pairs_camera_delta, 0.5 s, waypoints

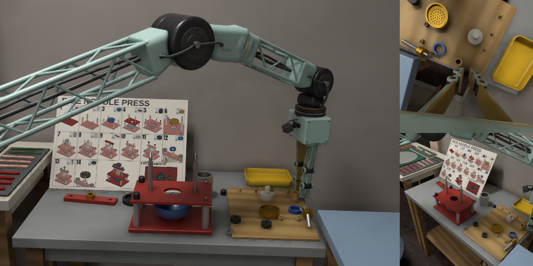R 314 172 1545, -3 95 30, -25 -29 92, 16. Camera 1406, 3 -95 -30

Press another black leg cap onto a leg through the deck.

position x=-5 y=-24 z=-12 rotation rx=+0.0 ry=+0.2 rz=+0.1 grip=-8
